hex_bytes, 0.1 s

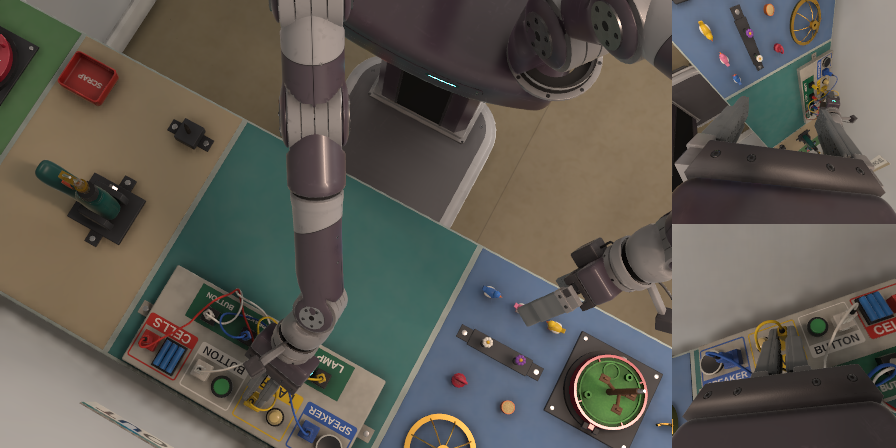R -116 1306 7, -45 70 -56, -78 0 63, 12. L 303 1127 136, -53 82 -22, -68 -57 -46, 94. Base. Camera 1385, 1 98 21, 100 -1 0

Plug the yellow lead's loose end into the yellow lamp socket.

7F0801809800800800FFF800800800800800800000800800800
